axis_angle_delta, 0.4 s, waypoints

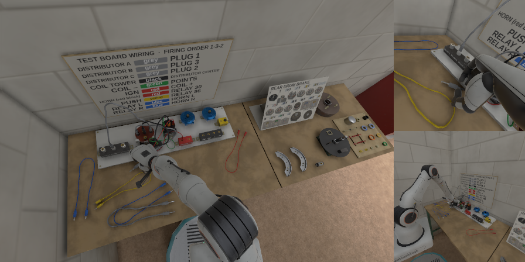R 573 425 23, -3 21 -98, 81 58 10, 12, tips 24 43 155, 25 90 157, 9 62 106, -14 57 93, -31 55 85. Base. Camera 300 244 989, 42 -14 -89, -9 -99 11

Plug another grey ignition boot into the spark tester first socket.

position: -0.1 0.6 -0.7; rotation: 0.62 -0.19 0.76 0.7; gripper: 1.2; thumb: 0.0 0.0 0.0; index: 0.0 -0.1 -0.1; middle: 0.0 0.0 0.0; ring: 0.0 0.0 0.0; little: 0.0 0.0 0.0
base: 0.0 0.0 0.0
